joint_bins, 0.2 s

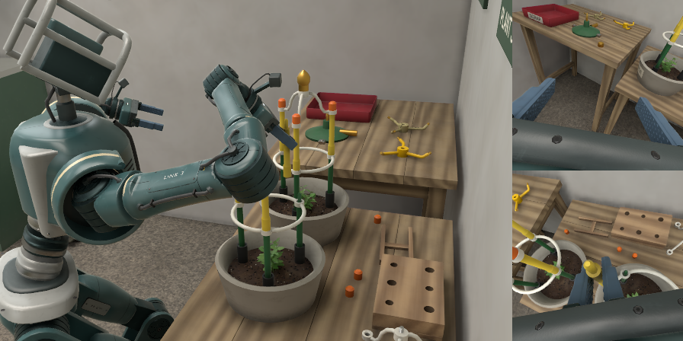R joints 115 45 -83 120 -107 100 84, 473 -186 357, 68 -16 -72, -24 -97 -1, 13. L joints -18 29 70 142 -93 83 -19, 320 401 265, 91 -23 -35, -28 -96 -9, 110. Torso joints 261. Base. Camera -28 -1110 776, 37 83 -42, 90 -43 -4

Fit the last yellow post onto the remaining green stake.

127 132 128 129 127 127 124 1 128 128 128 128 128 128 128 255 128 128 128 128
